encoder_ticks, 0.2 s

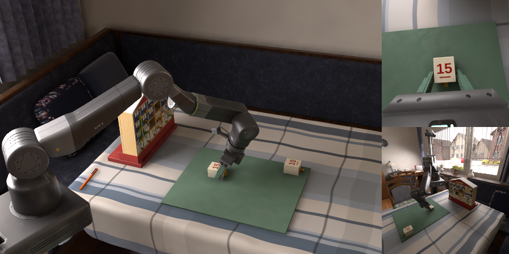R joints 21 79 38 18 81 -137, 662 -229 31, -14 39 -91, 94 34 0, 55. Torso joints 499. Base. Camera -463 -1225 1134, 60 61 -52, 69 -72 -5
2292,2942,2476,2256,2969,486,55,499,0,0,2048

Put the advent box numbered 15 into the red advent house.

2314,2991,2384,2306,3080,478,55,499,0,0,2048
